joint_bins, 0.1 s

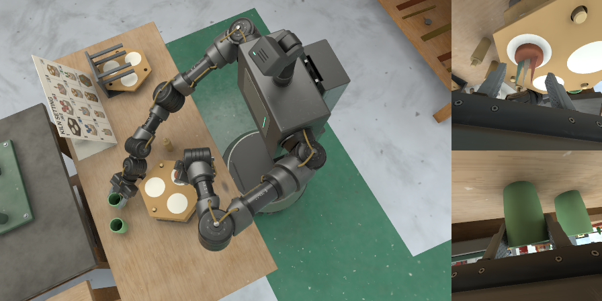R joints 64 -3 -74 41 -23 -28 74, 781 48 58, 69 32 -64, -42 91 1, 56. L joints 103 22 -99 127 -71 -17 158, 477 78 207, 34 -25 -91, 59 80 0, 65. Torso joints 751. Base. Camera 420 487 1495, -11 -31 -94, -93 37 -2

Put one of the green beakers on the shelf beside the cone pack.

128 128 128 127 128 128 128 108 137 131 133 127 127 139 127 152 128 128 128 128
